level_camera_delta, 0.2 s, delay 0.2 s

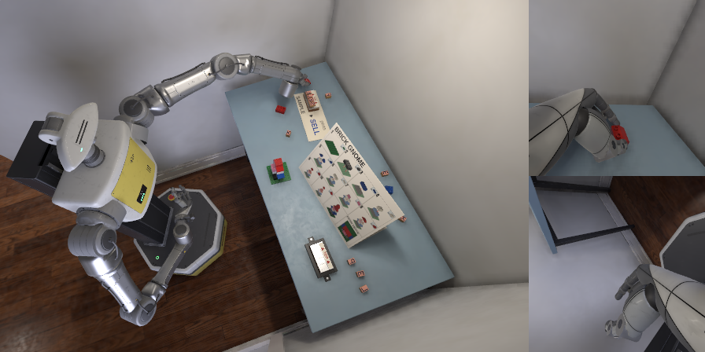R -488 1241 494, -48 -34 81, 25 83 50, 26, tips 14 21 134, 16 81 135, 7 47 80, -11 44 71. L 165 1164 1073, 67 68 28, 38 0 -92, 15, tips 15 -30 134, 17 -72 135, 7 -49 68, -11 -47 60. Base. Camera 1959, -5 91 41, 100 5 0

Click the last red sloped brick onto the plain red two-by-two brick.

R500500500500500500499t500500500i500500500m500500500r500500500 L495439464500515500486t501484496i502515496m500500500r500501500 B500500500
